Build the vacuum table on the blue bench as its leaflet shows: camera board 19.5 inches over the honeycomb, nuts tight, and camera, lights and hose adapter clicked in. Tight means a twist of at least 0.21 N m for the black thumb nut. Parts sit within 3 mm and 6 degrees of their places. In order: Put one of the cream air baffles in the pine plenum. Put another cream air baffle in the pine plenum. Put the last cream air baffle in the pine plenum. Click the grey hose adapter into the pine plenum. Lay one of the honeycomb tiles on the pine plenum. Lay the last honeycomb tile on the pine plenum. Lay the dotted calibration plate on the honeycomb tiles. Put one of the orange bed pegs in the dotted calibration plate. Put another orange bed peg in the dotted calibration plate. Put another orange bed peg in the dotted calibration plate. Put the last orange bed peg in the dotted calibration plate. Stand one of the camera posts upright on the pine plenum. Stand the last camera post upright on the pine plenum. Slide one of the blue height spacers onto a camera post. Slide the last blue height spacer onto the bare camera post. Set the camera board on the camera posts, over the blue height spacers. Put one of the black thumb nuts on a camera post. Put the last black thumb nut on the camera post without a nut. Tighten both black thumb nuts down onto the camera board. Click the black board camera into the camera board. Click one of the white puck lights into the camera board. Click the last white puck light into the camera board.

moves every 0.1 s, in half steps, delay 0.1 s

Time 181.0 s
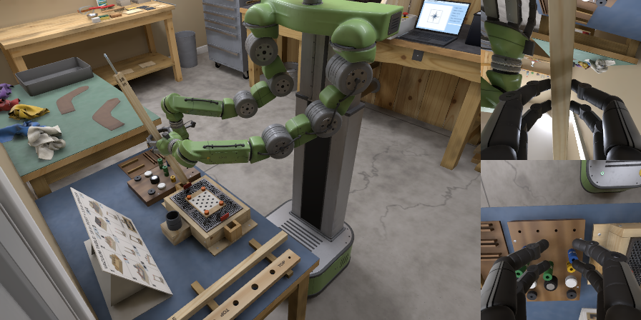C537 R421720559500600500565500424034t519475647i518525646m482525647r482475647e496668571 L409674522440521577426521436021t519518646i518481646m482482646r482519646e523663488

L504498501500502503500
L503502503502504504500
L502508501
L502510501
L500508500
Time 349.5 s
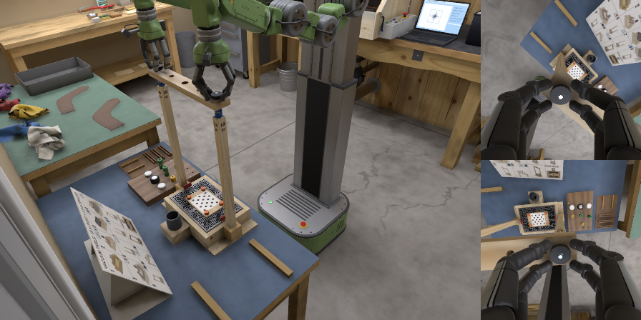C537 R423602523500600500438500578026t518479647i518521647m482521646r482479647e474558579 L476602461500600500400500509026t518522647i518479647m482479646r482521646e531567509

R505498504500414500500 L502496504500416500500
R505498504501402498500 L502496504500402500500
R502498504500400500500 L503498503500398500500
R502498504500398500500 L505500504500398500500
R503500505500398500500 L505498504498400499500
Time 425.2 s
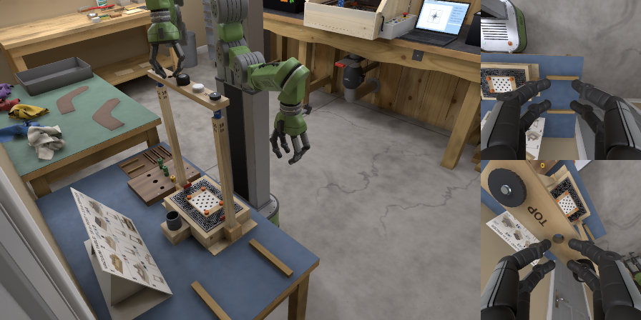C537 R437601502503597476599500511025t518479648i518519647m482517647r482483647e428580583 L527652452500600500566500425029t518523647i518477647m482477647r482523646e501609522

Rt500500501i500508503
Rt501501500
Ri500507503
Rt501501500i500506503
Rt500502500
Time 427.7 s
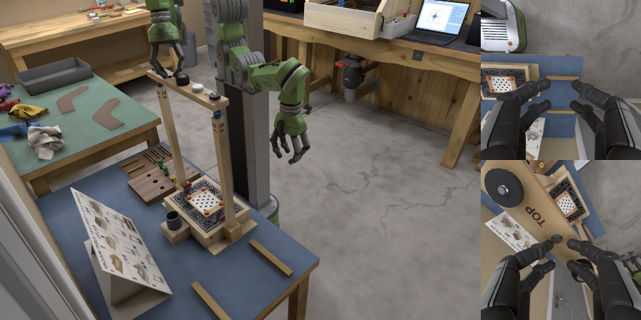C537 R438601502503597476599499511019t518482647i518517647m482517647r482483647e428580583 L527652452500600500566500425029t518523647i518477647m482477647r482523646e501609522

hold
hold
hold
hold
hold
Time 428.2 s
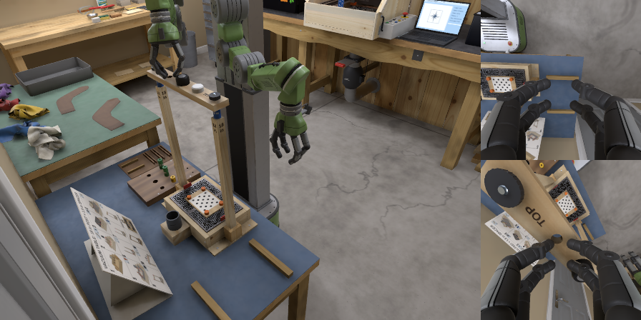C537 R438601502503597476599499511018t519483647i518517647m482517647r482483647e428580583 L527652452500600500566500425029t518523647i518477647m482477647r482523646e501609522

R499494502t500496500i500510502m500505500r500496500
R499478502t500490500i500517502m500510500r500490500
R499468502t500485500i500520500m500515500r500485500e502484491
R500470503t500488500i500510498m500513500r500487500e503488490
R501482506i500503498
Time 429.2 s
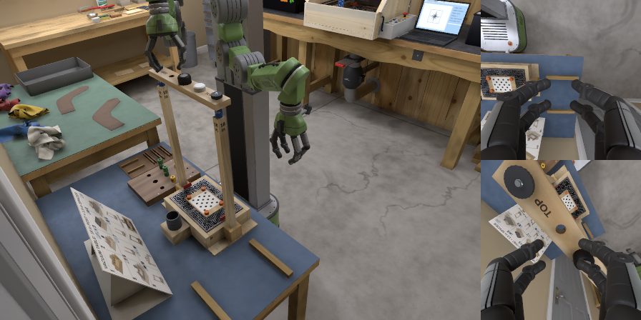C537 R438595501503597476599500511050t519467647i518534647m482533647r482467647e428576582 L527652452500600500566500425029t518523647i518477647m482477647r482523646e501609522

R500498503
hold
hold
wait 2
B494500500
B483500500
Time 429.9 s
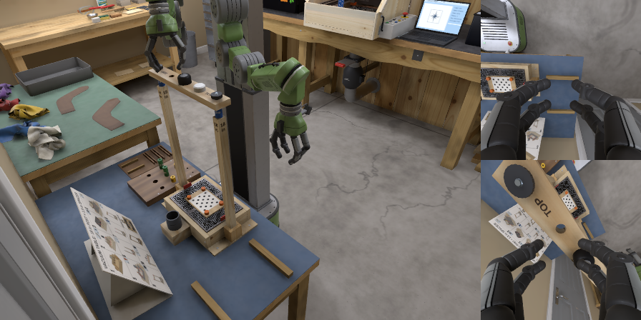C537 R438595501503597476599500511050t519467647i518533647m482533647r482467647e428576582 L527653452500600500566500425029t518523647i518477647m482477647r482523646e501609522

B470500500
B459500500
B450500500
B444500500
B440500501
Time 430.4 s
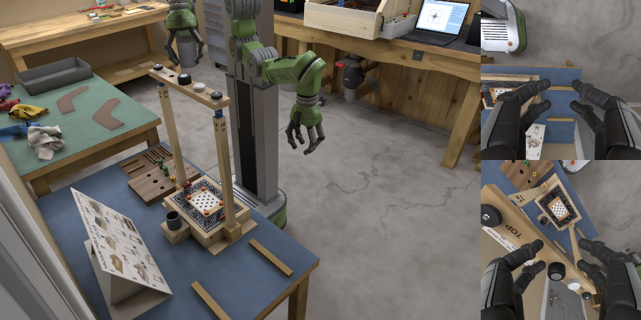C537 R454595515503597476599500511050t519467647i518533647m482533647r482467647e442576594 L543652466500600500566500425029t518523647i518477647m482477647r482523646e514609534

B438500501
R494502498 B440499500
B444499500
B451500500
B459500500
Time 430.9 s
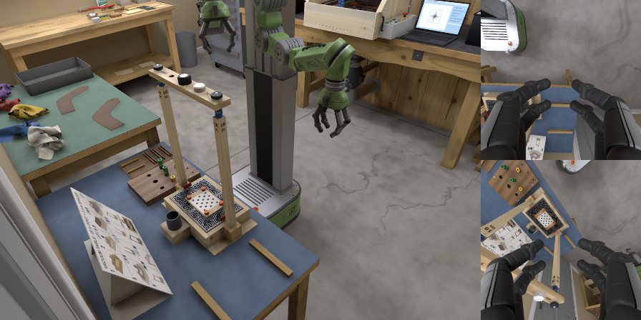C537 R478595536503597475599500511050t519467647i518533647m482533647r482467647e466576614 L568653487500600500566500425029t518523647i518477647m482477647r482523646e538609556

B469500500
B481500500
hold
hold
hold
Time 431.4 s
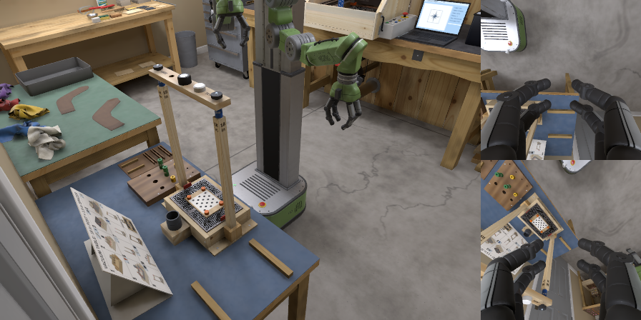C537 R488595544502597475599501511050t519467647i518533647m482533647r482467647e477576624 L577652495500600500566500425029t518523647i518477647m482477647r482523646e549609565

hold
hold
hold
hold
hold
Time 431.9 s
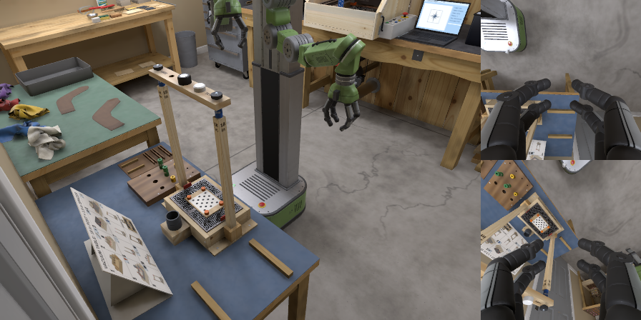C537 R486595543503597475599500511050t519467647i518533647m482533647r482467647e477576624 L576653495500600500566500425029t518523647i518477647m482477647r482523646e549609565

hold
hold
L499498502
hold
hold
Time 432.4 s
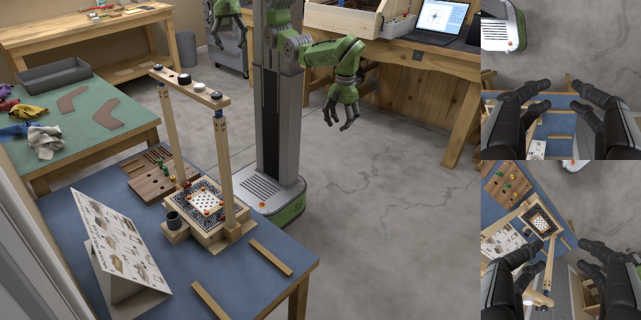C537 R486596543503597476599500511050t519467647i518533647m482533647r482467647e477576624 L576653494500600500566500425029t518523647i518477647m482477647r482523646e549609565

R505500507
R502504504 L501504506
R499512504e500512497 L500512503e501514498
R497518503e500520497 L499518502e501522496
R499524502e501526496 L499524502e500528497
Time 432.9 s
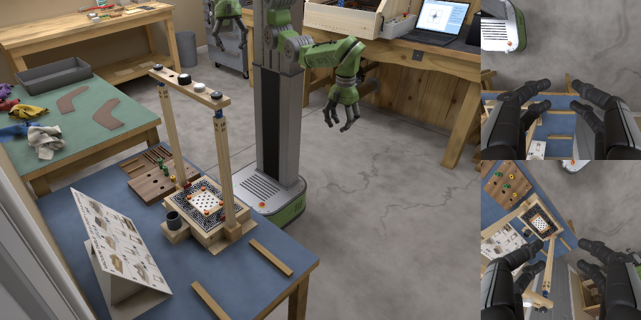C537 R487598544503597476599500511050t519467647i518533647m482533647r482467647e477577624 L576655495500600500566500425029t518523647i518477647m482477647r482523646e549610565

R500530503e501530498 L500528503e501530498
R501536506e501536498 L500536503e501536498
R501540506e501542498 L501540506e501540498
R502546504e501546498 L499546504e501546498
R500546503e501546498 L500546503e501546498
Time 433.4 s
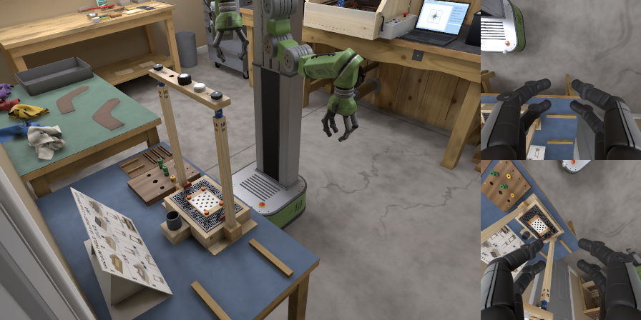C537 R486608544503597476599500511050t519467647i518533647m482533647r482467647e477587624 L576665495500600500566500425029t518523647i518477647m482477647r482523646e549620565

R500542503e501544498 L500542503e501544498
R499542504e501544498 L500540503e501542498
R501540506e501542498 L500540503e501542498
R502538504e501540496 L500538503e501542498
R500540503e501542496 L500540503e501544498
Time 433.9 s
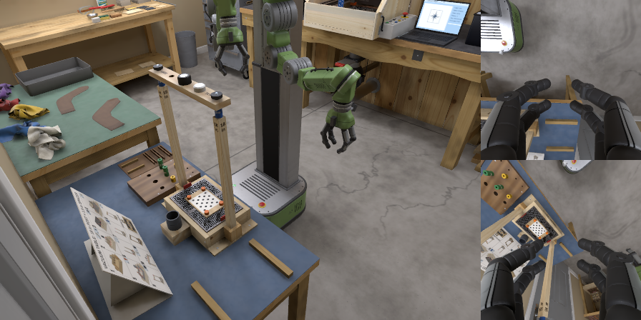C537 R486619544503597476599500511050t519467647i518533647m482533647r482467647e477599624 L576676495500600500566500425029t518523647i518477647m482477647r482523646e549632565

R499544504e500544497 L500542503e501544498
R499542504e501544498 L500542503e501544498
R500542503e501542498 L500542503e501544498
R500540503e501540498 L499540504e501542498
R500536503e501538498 L500536503e501540498
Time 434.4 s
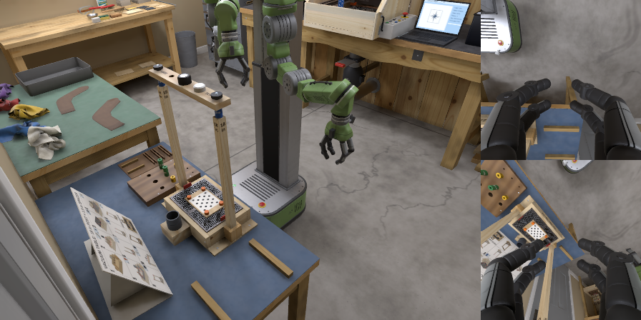C537 R486632543503597476599500511050t519467647i518533647m482533647r482467647e477611624 L576689495500600500566500425029t518523647i518477647m482477647r482523646e549644565

R500536503e501538496 L500534503e501538498
R501538506e501540498 L500536503e501538498
R501538506e501540498 L500536503e501540498
R500538503e500538497 L500538503e501540498
R500536503e501538496 L500536503e501538498
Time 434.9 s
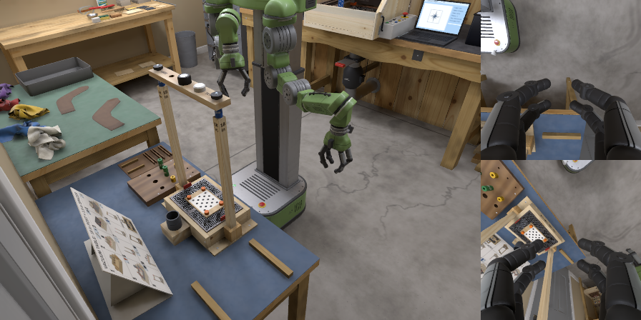C537 R486643544503597475599500511050t519467647i518533647m482533647r482467647e477622624 L576700495500600500566500425029t518523647i518477647m482477647r482523646e549655565

R500536503e500538497 L499536502e501538498
R500538503e501538498 L499538502e501540498
R499538504e501538498 L500538503e501540498
R499538504e501538498 L500536503e501540498
R500536503e501538498 L500534503e501538498
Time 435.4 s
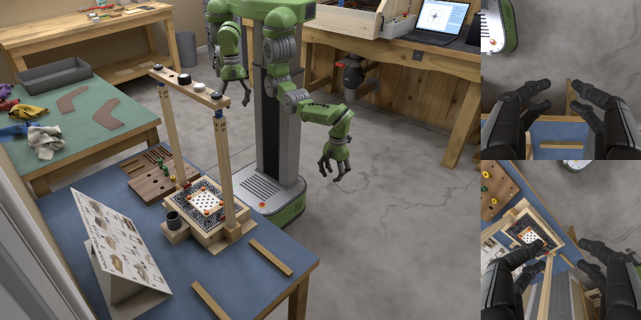C537 R486654544503597476599500511050t519467647i518533647m482533647r482467647e477633624 L576711495500600500566500425029t518523647i518477647m482477647r482523646e549665565

R500536503e501538496 L500536503e501538498
R500536503e501538498 L500536503e501538498
R500536503e501536498 L500536503e501538498
R500534503e501536498 L500534503e501536498
R500534503e501536498 L500534503e501536498
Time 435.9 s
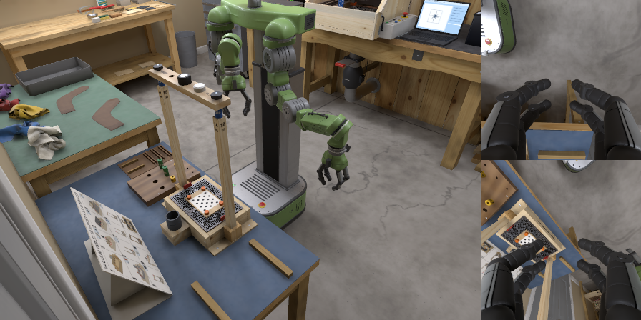C537 R486664543503597476599500511050t519467647i518533647m482533647r482467647e477643624 L576721495500600500566500425029t518523647i518477647m482477647r482523646e549676565

R500534503e501536498 L500532503e501536498
R501534506e501536498 L499532502e501536498
R499534504e501536498 L499534502e501536498
R500534503e501534498 L500534503e501536498
R500534503e501534498 L500534503e501536498
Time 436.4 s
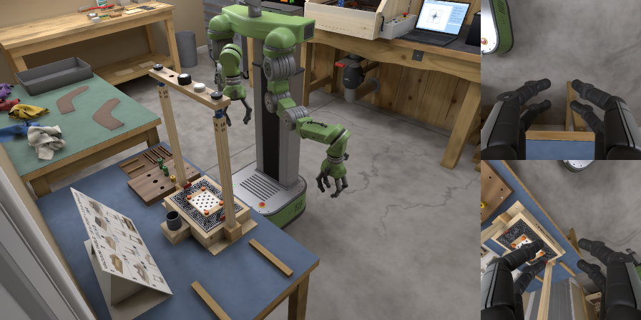C537 R486674544503597475599500511050t519467647i518533647m482533647r482467647e477653624 L576731495500600500566500425029t518523647i518477647m482477647r482523646e549686565

R500534503e501536498 L500534503e501536498
R500534503e500536497 L500532503e501534498
R500532503e501534498 L500530503e501532498
R500530503e501530498 L500530503e501532498
R500530503e501530498 L500530503e501532498
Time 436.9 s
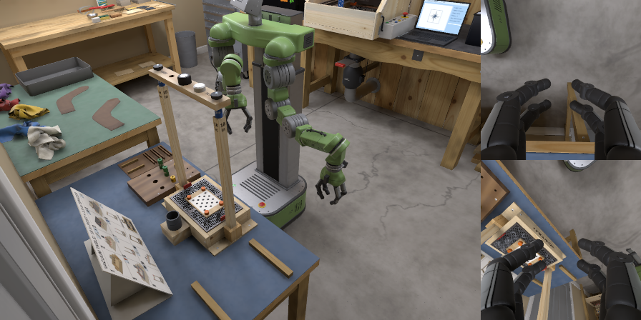C537 R486683544503597475599500511050t519467647i518533647m482533647r482467647e477663624 L576740495500600500566500425029t518523647i518477647m482477647r482523646e549695565

R500528503e501532498 L499528502e501532498
R500530503e501532498 L499528502e501532498
R500528503e501530498 L500528503e501530498
R500528503e501530498 L500528503e501530498
R500524503e501526496 L500524503e501528496
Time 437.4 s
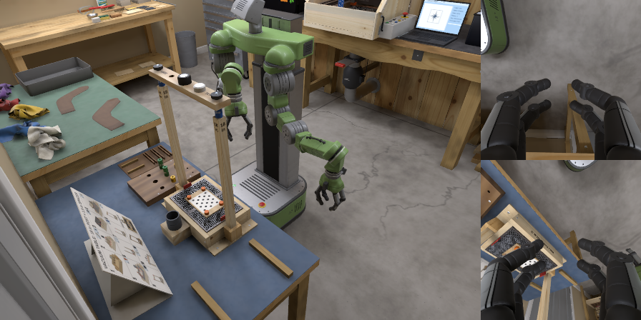C537 R486691544503597476599500511050t519467647i518533647m482533647r482467647e477671624 L576748495500600500566500425029t518523647i518477647m482477647r482523646e549704565

R500518503e501522496 L500516503e501524496
R500510503e501514496 L502508501e501516496
Re501504498 Le501506498
L499500502
hold
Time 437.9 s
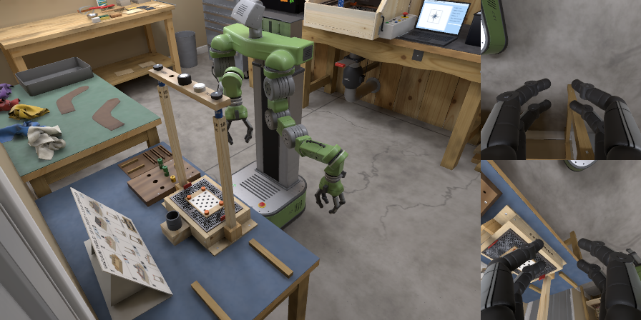C537 R487695543503597476599500511050t519467647i518533647m482533647r482467647e477676624 L576752495500600500566500425029t518523647i518477647m482477647r482523646e549709565

Re500502497 Le500502497
hold
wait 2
R499504504
R499524514503506500500
R500550523507514501500
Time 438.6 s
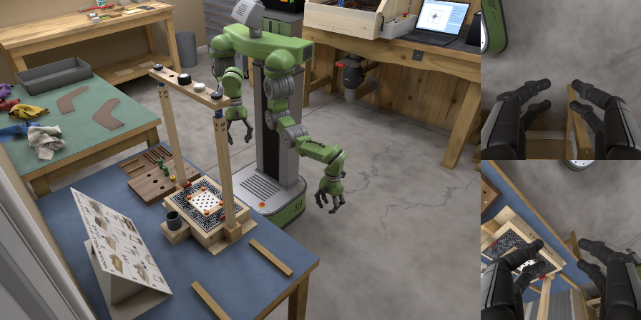C537 R486695544503597476599500511050t519467647i518533647m482533647r482467647e477676624 L576752495500600500566500425029t518523647i518477647m482477647r482523646e549709565

R499580533512522502500
R497602542516526500500
R495614547517528498500
R495618547517530498500
R495618547517532498500
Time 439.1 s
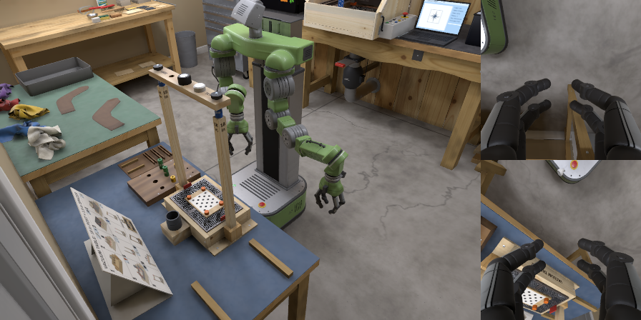C537 R486718553499599486600500491050t519467647i518533647m482533647r482467647e476688632 L576752495500600500566500425029t518523647i518477647m482477647r482523646e549709565

R495618547518532497500
R495618547517530495500
R495618547517530495500
R495616547516530493500
R495616547515530491500
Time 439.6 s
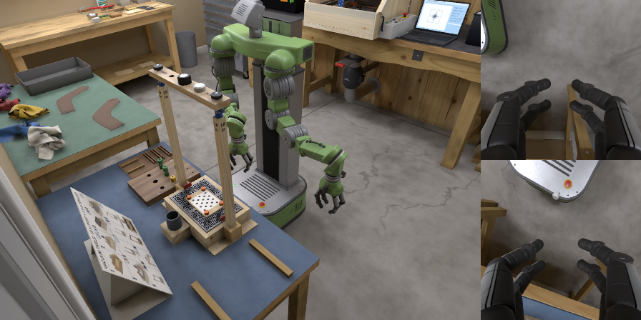C537 R484751566501600503592500462050t519467647i518533647m482533647r482467647e475701640 L576752495500600500566500425029t518523647i518477647m482477647r482523646e549709565

R495616547515530491500
R494618549515530491500
R495618547513530490500
R495618547512532489500
R494618549510532488500
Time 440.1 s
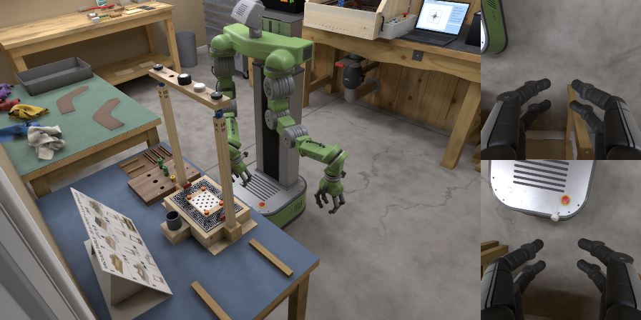C537 R483784579512598516578501437050t519467647i518533647m482533647r482467647e472713646 L576752495500600500566500425029t518523647i518477647m482477647r482523646e549709565

R492618548510530488500
R494614546509528489500
R495612542506526489500
R495604532505520491500
R498590519502514494500
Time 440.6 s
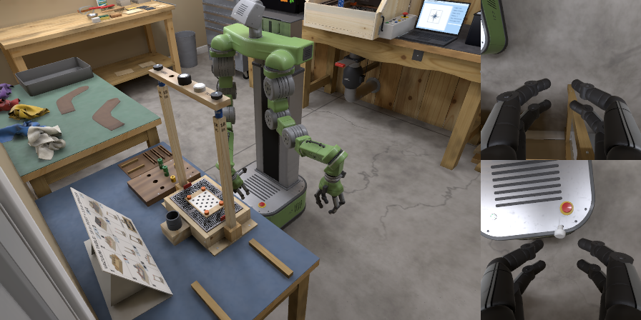C537 R482817592528594521557501418050t519467647i518533647m482533647r482467647e469725649 L576752495500600500566500425029t518523647i518477647m482477647r482523646e549709565

R498576509
R499564504497502500500
R500550500
R500538500497500500500
R500520500
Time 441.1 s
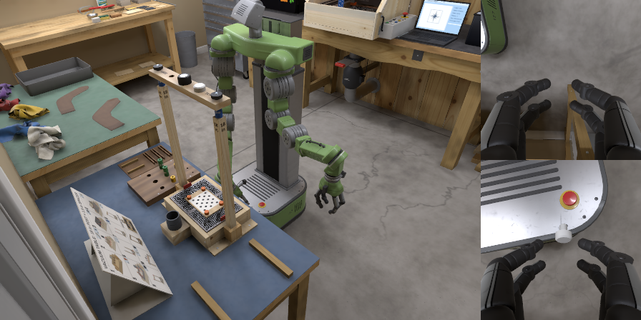C537 R482837595532593520551501414050t519467647i518533647m482533647r482467647e467732642 L576752495500600500566500425029t518523647i518477647m482477647r482523646e549709565

R500506500
L500498503
hold
hold
hold
R500498500
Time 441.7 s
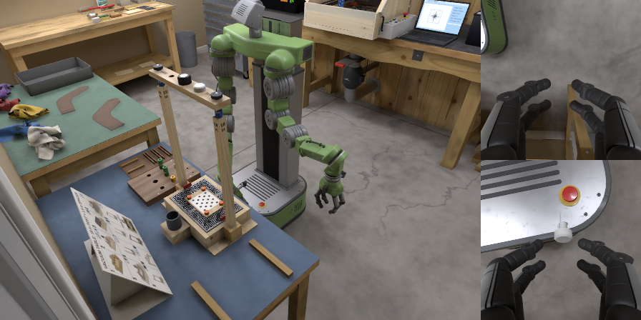C537 R482840594532593520552500414050t519467647i518533647m482533647r482467647e467732641 L576752495500600500566500425029t518523647i518477647m482477647r482523646e549709565

R501498498
hold
hold
hold
R503502503496500505500e507520523 Le501498498
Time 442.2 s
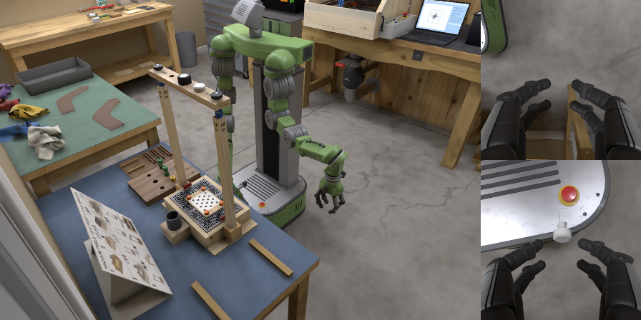C537 R482840594532593519552500414050t519467647i518533647m482533647r482467647e467732641 L576752495500600500566500425029t518523647i518477647m482477647r482523646e549709565

R505506504494500511500
R506506505493500512500
R507504503491500511500
R507506503493500512500
R506506502492500514500
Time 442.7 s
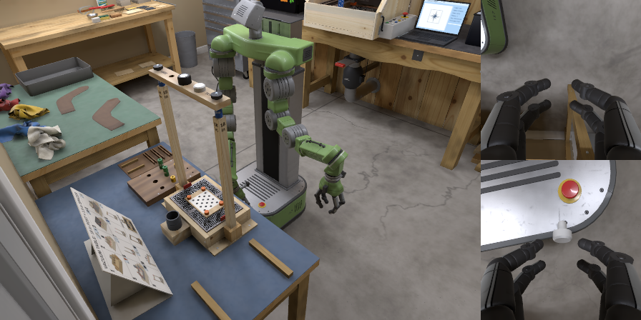C537 R483842595523596514552500414050t519467647i518533647m482533647r482467647e469736648 L576752495500600500566500425029t518523647i518477647m482477647r482523646e549709565

R507506503492500514500
R508506506493500512500
R507506503491500511500
R507508503491500511500
R504514501492500509500
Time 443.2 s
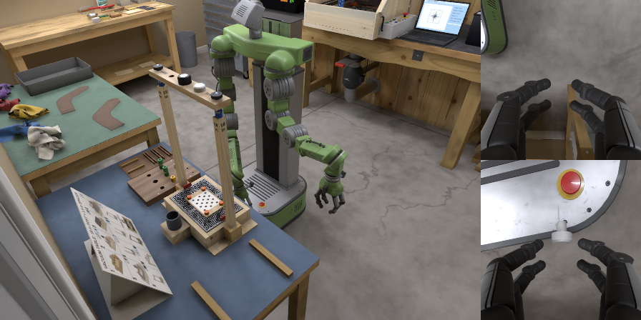C537 R485844595511599507552500414050t519467647i518533647m482533647r482467647e472737653 L576752495500600500566500425029t518523647i518477647m482477647r482523646e549709565

R502520504
R502522501499500502500
R502520501499500502500
R500512500
hold
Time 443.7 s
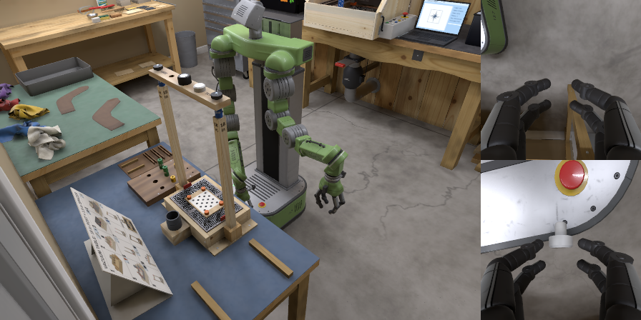C537 R485849595507600505552500414050t519467647i518533647m482533647r482467647e473738652 L576752495500600500566500425029t518523647i518477647m482477647r482523646e549709565

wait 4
Rt500503500i500496500m500496500r500504500
Rt500509500i500491500m500491500r500509500
Rt500512500i500488500m500488500r500512500
Rt500512500i500487500m500488500r500513500
Rt500506499i500491498m500491498r500509498
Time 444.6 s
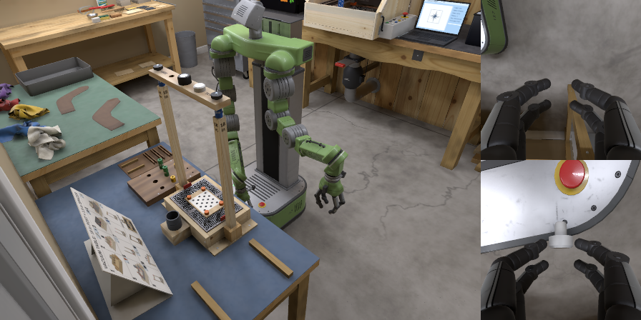C537 R485849595507600505552500414036t519475647i518526647m482526647r482474647e473738652 L576752495500600500566500425029t518523647i518477647m482477647r482523646e549709565

Rt500520491i500469486m500472487r500528487
Rt500534481i500452470m500457472r500542472
Rt500537478i500450466m500460471r500540471
Rt500538479i500449466m500469479r500531479
Rm500470480
